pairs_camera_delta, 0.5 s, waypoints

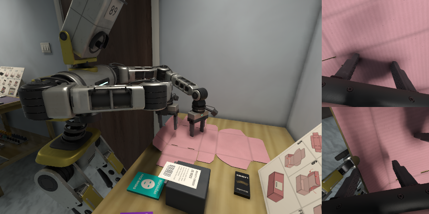R 38 100 836, 7 95 31, 91 7 -42, 72. L 194 134 859, 1 94 34, -79 21 -57, 70. Base. Camera 436, -1 -94 -34

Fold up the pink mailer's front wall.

R: position x=+40 y=-3 z=-40 rotation rx=+4.2 ry=+10.1 rz=-6.5 grip=-22 | L: position x=-2 y=+12 z=+6 rotation rx=+0.3 ry=+0.0 rz=+0.3 grip=+1 | base forward=+0 left=+0 turn_left=+0.0
